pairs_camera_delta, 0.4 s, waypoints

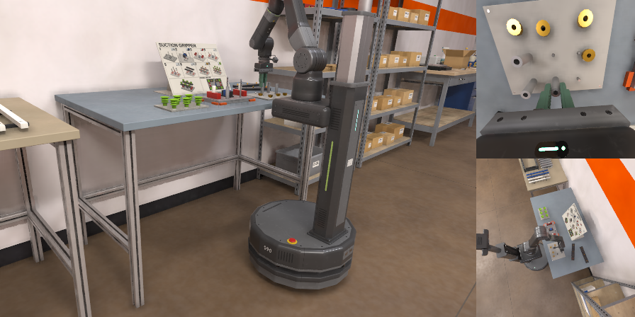R 140 -424 1981, -5 94 33, -71 20 -67, 17. Base. Camera 1153, 5 -94 -33

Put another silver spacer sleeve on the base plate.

position x=-3 y=-37 z=-17 grip=-17 | base forward=+0 left=+0 turn_left=+0.0
